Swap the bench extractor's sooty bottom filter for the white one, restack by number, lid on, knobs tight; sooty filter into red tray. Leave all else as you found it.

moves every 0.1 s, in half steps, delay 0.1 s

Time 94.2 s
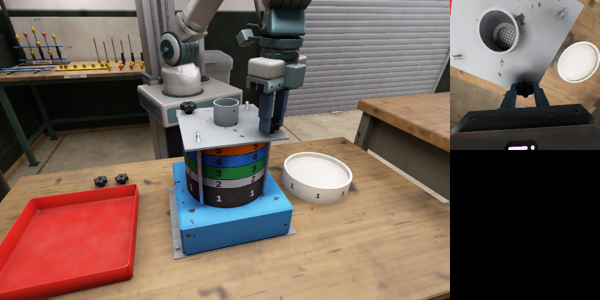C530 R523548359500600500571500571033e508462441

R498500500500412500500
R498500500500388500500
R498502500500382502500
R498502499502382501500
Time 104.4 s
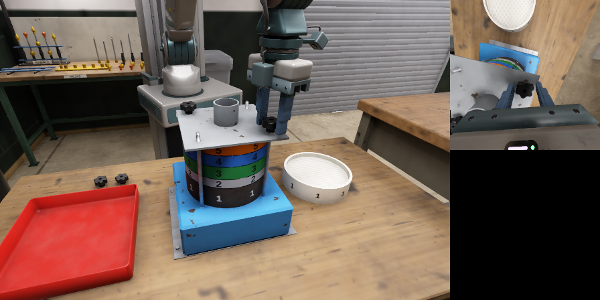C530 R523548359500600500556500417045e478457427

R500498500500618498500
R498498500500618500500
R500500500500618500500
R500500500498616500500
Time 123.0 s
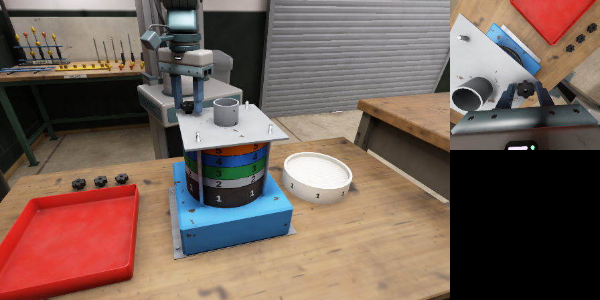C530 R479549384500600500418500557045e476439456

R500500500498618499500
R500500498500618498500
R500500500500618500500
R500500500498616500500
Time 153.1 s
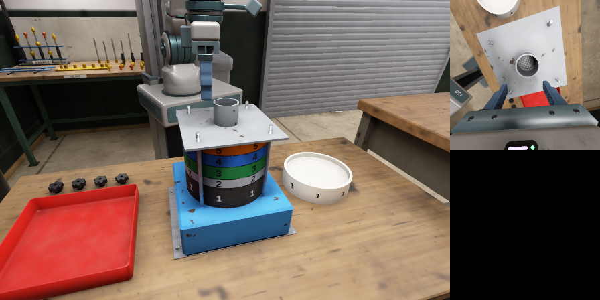C530 R491535374499600500507500400075e473440451

R526508496500486500500
R506502499
hold
hold
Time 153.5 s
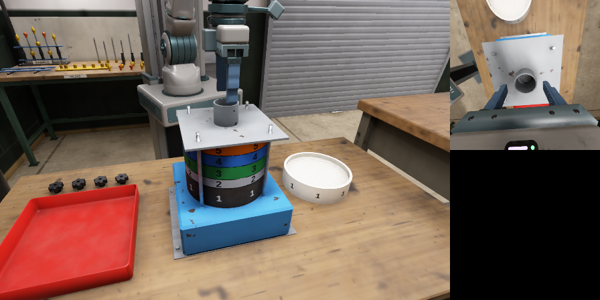C530 R501536372500600500525500403075e475442448

hold
hold
hold
R501522498500498500500
R501542496
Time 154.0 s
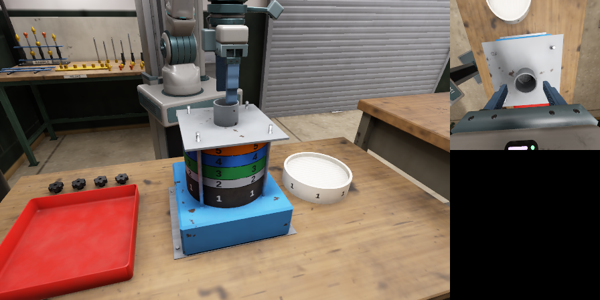C530 R501537372500600500525500403075e475442448

R501552498
R500548500
R500534500
R500516500
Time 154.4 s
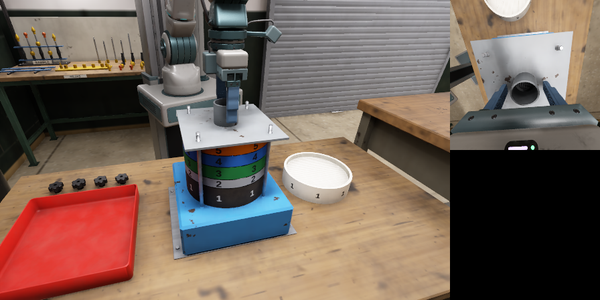C530 R501547372500600500526500403075e477444444

R500506500
hold
hold
R500500500500500500460
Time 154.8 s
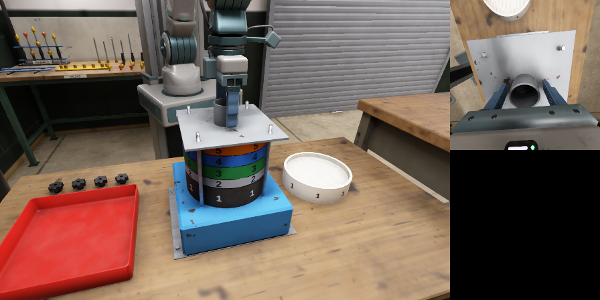C530 R501549372500600500526500403075e477445443

R500498500500500500460
R500498500500500500460
R500498500500500500490
R500498500500500500490
R500498500500500500490
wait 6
R500478500
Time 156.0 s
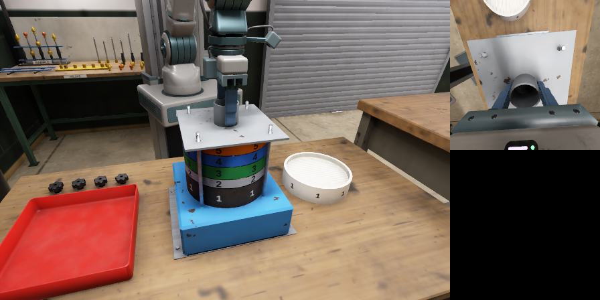C530 R501549372500600500526500403054e477445443

R500460500
R500448500
R503446503
R522450515
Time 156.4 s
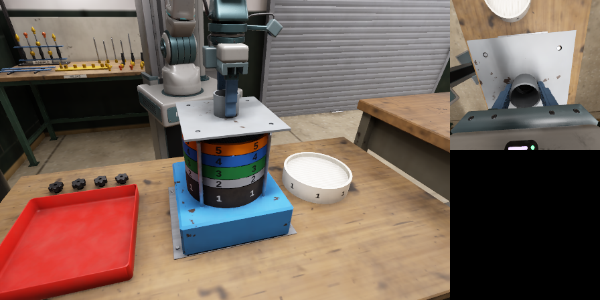C530 R501542372500600500526500403054e476443446

R545458532
R569470553
R584484563
R591496568
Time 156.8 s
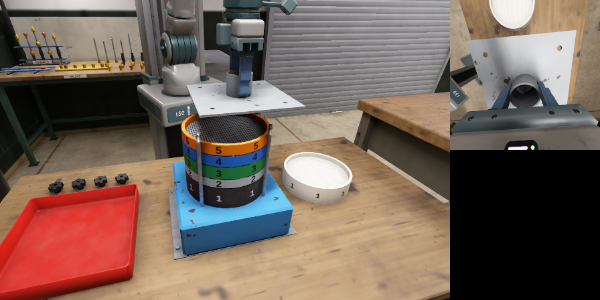C530 R510534378500600500526500403054e477441452

R594504569
R594510569500500498500
R593512567
R591516568
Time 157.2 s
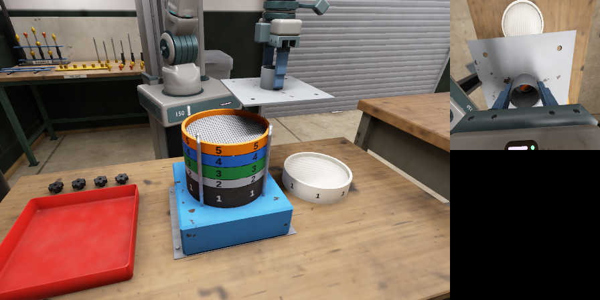C530 R529535393500600500525500403054e481440457

R591522568
R589526566
R589526566
R587530567e554520509
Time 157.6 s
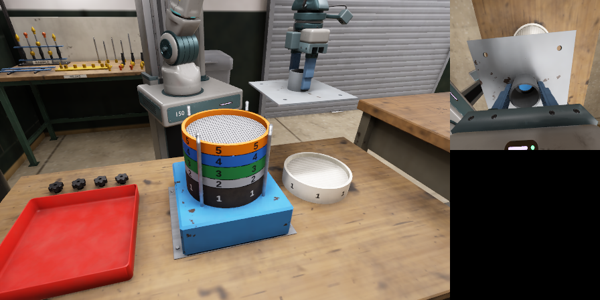C530 R547539406500600500525500403054e489442459

R586534565
R586538565
R584542563
R583548562
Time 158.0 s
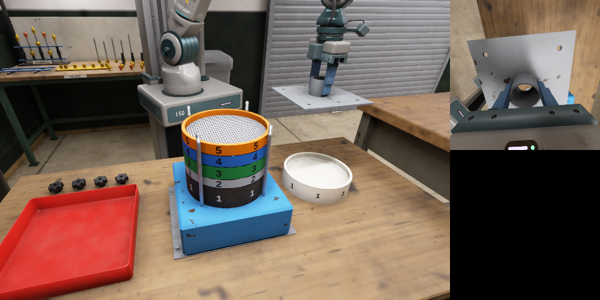C530 R568548422500600500525500403054e501447460

R581552560
R577556559
R574560556
R571568552
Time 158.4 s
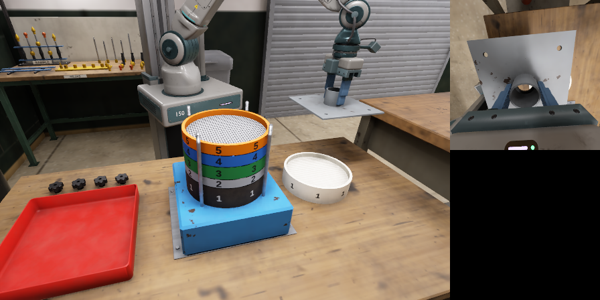C530 R585560435500600500525500403054e515456462

R568574549
R561582547
R554586542
R544594534
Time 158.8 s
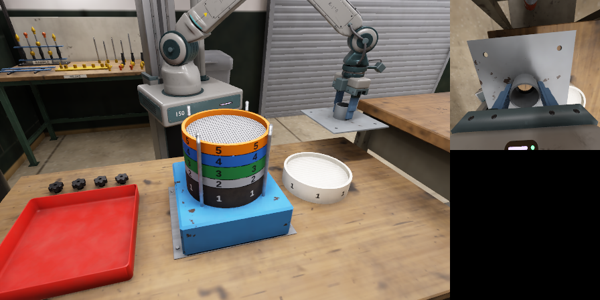C530 R600577446500600500525500403054e529470464

R535600526500498498500
R523604517
R513598509
R505566503
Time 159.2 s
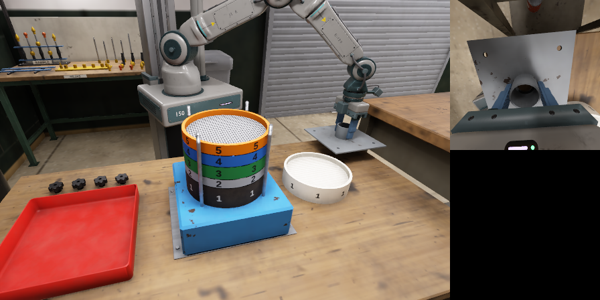C530 R608596452500600500526500403054e540486466

R500530498500500500500e514526505
R500512498
R498510499
hold
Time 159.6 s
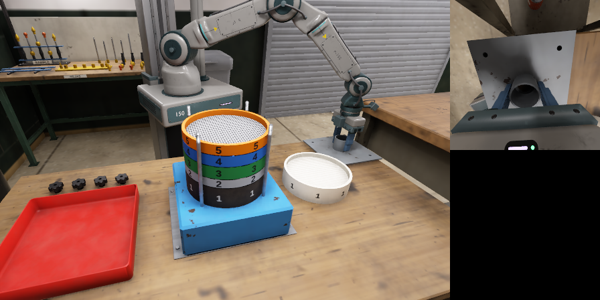C530 R609609453500600500526500403054e543494466

hold
hold
R500498500
R500502500498500500521
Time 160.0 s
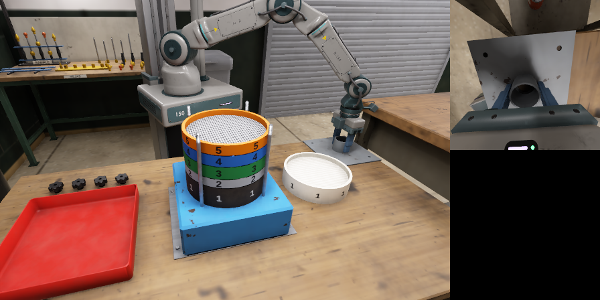C530 R609610453500600501526501403054e543494466

hold
hold
hold
R498492500
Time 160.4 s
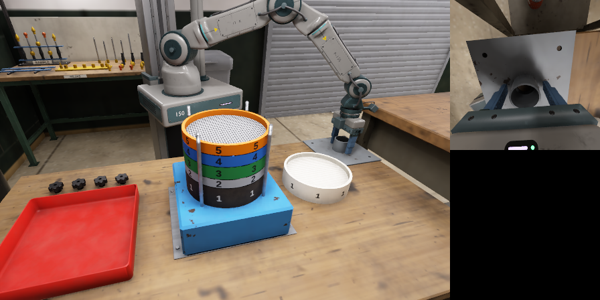C530 R609610453500600500526500403075e544495466

R500454500
R498414499
R483390490
R463390483
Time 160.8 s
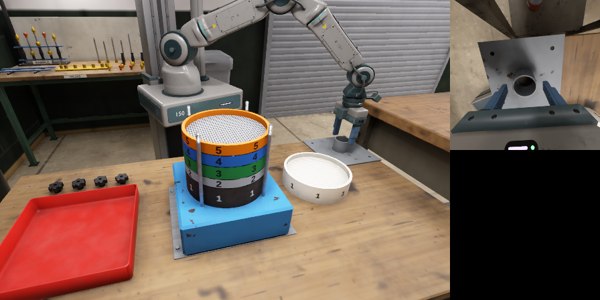C530 R608598452500600500526500403075e541488467

R443398471
R427410463
R415420457
R410426454
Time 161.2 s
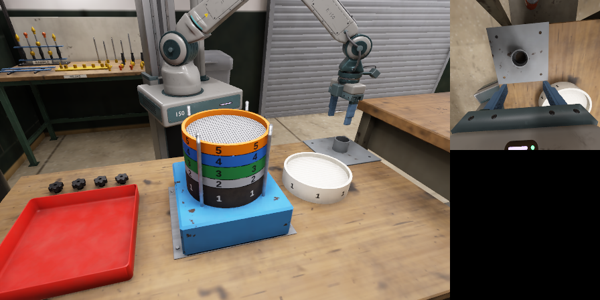C530 R595577446500600500526500403075e529469465

R408432453
R403438452
R401442451
R401446449500500502460
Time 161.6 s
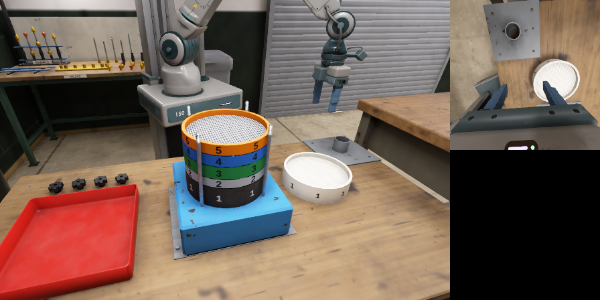C530 R575563436500600500526499403075e512454462

R399450449500502502460
R399452449500502500460
R396454448500500500488
R394458446
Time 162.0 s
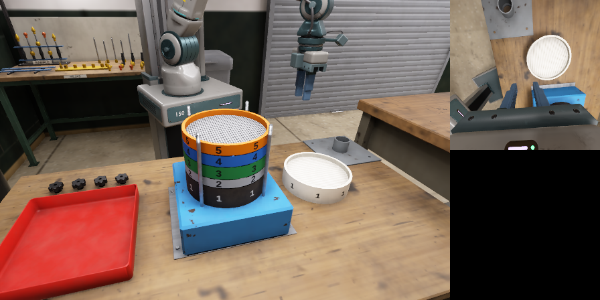C530 R554552425501600500525499403029e495443462

R394462446
R394464448
R394468448
R392474447
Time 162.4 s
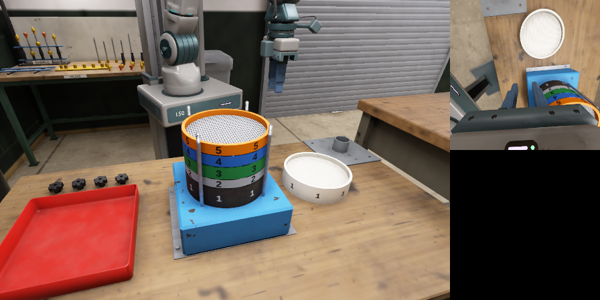C530 R531544413501600500526499403029e480438465

R391480445
R391488445
R394504446500500502500
R401520451
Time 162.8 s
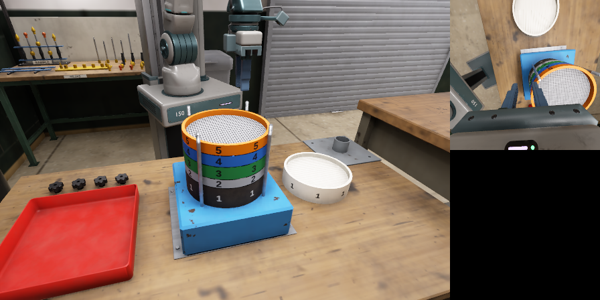C530 R508541401501600500526499403029e471435466

R430534466
R463538483
R488526493
hold
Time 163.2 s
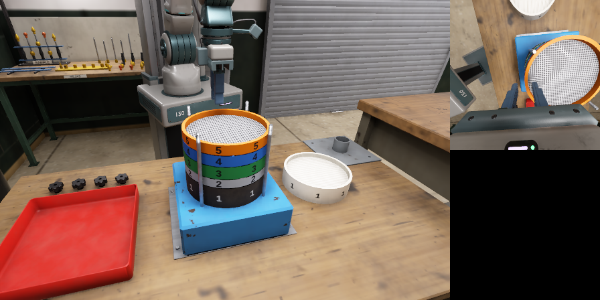C530 R495547395500600500526500403029e469436461

hold
hold
hold
hold
hold
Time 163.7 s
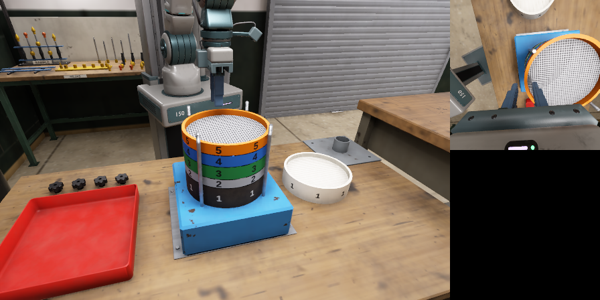C530 R495548395500600500526500403029e470437461

hold
R500502500
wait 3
R500520498e514504490
R499536496
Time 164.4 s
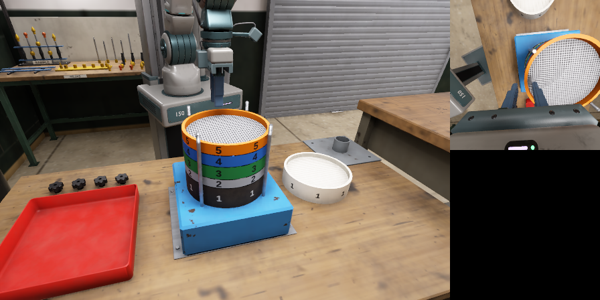C530 R495548395500600500526500403029e470437460

R501532498
R500516498
R500506500
hold
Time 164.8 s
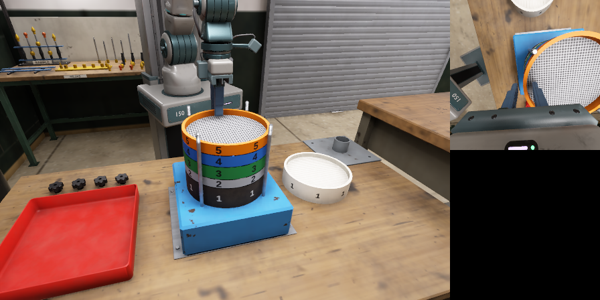C530 R495554394500600500526500403029e473438457

hold
R498500500500500500470
hold
R500500500
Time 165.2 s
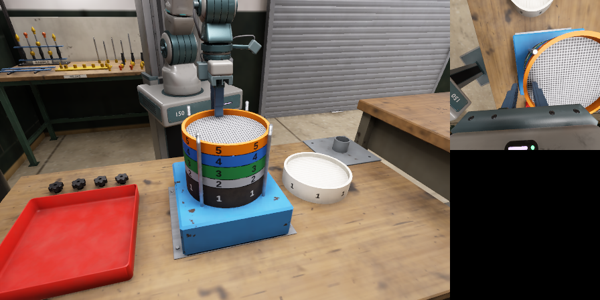C530 R495554394500600500526500403029e473438457

hold
hold
hold
R500474500
R500448500
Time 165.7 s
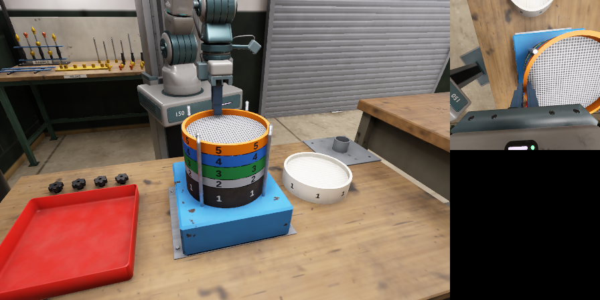C530 R495554395500600500525500403006e473438457

R500428498
R503420497
R524418488500498500500
R546426478500492500500
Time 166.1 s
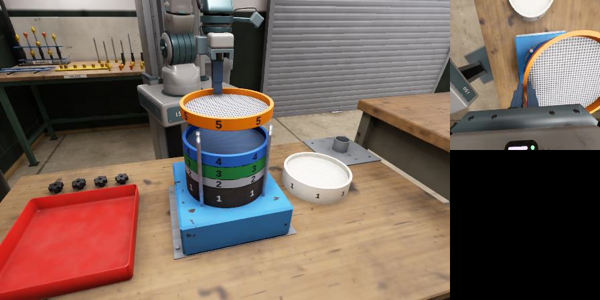C530 R495539394500600500526500403006e469436464

R571444464498490500500
R590464455498490499500
R599482452498490499500
R601498452498488499500
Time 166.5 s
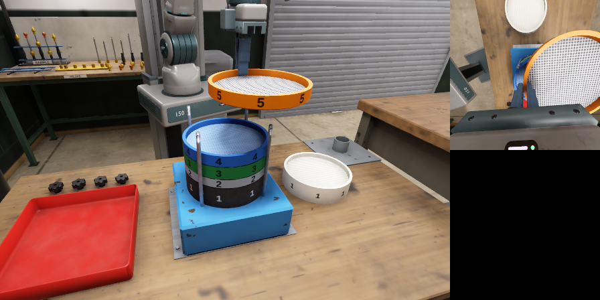C530 R512528386500600501532501405006e473437460

R599516452498488499500
R596532453500490498500
R590548455500490498500
R584560458498490499500
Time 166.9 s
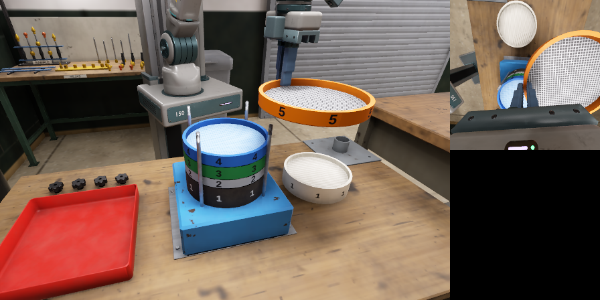C530 R533532376500600501540501408006e485445447

R576574465498490499500
R566584469498490499500
R557592471498488499500
R548598476498488499500
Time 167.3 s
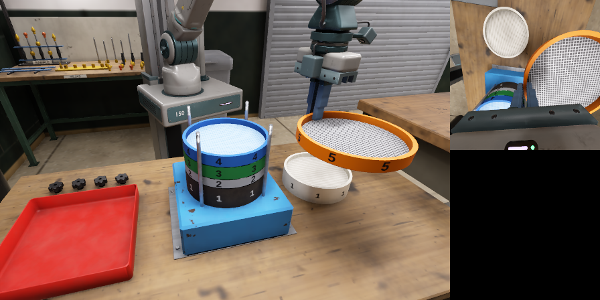C530 R548549369500600501547501412006e497458435

R540602480498490499500e545564466
R533606483498490499500
R526608487498490500500
R518608489498488500500
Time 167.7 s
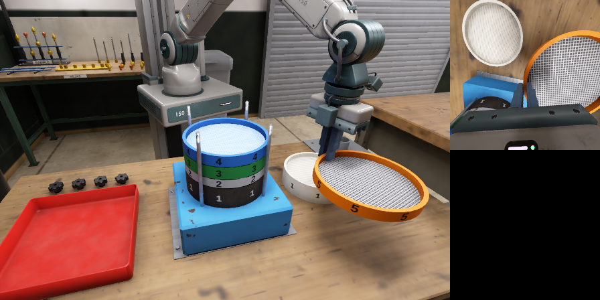C530 R557571365500600501554501416006e507472427

R515610492498490499500
R511610493498490499500
R507610496498490499500
R503604497500490498500
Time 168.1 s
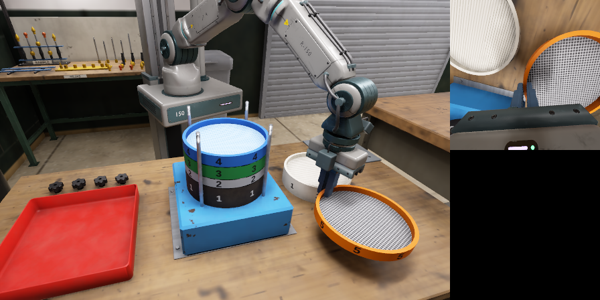C530 R560595363499600500561501421006e512487421

R500570500500494498500
R498534499
R500516500
R500514500
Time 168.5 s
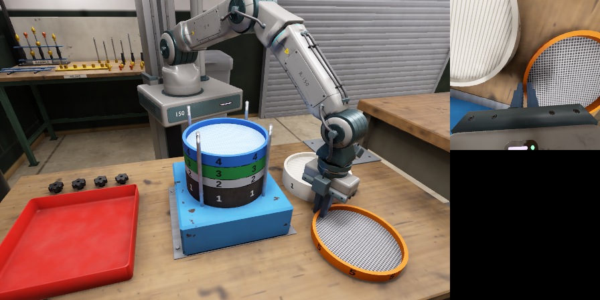C530 R560608363500600501563501423006e514498417

R500508500
R498504500
hold
hold
R500500500500500500500
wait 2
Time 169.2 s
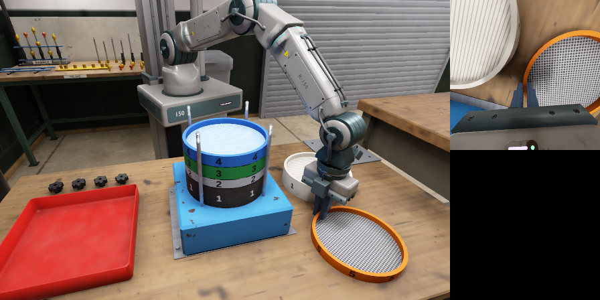C530 R560610363500600500563500423006e515499417

hold
R500498500
hold
hold
hold
R500500500500500500523
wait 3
